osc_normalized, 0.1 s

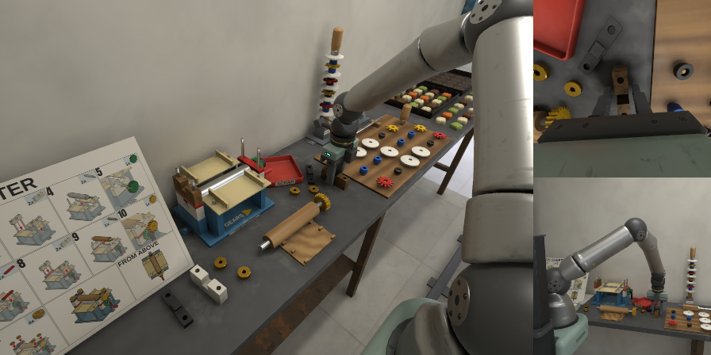R 466 -359 21, 0 0 -100, 0 -100 0, 34. Base. Camera 111 284 569, 55 -56 -62, -70 -72 2

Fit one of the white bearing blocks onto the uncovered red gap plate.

[0.000, 0.000, 0.031, 0.000, 0.000, 0.000, 0.38, 0.000, 0.000, 0.000]
